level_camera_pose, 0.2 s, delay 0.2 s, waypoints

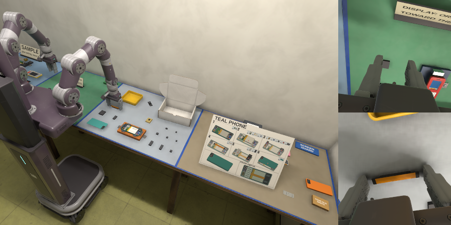R -319 992 1145, 0 100 0, 92 0 -40, 91. L -817 873 1382, 0 100 -1, 92 0 -39, 40. Base. Camera 1008, 5 67 74, 100 -8 0
R420748536500600500592500460091 L296718596500600499592500461040 B500500500

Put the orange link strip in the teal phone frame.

R420748536500600500591500459074
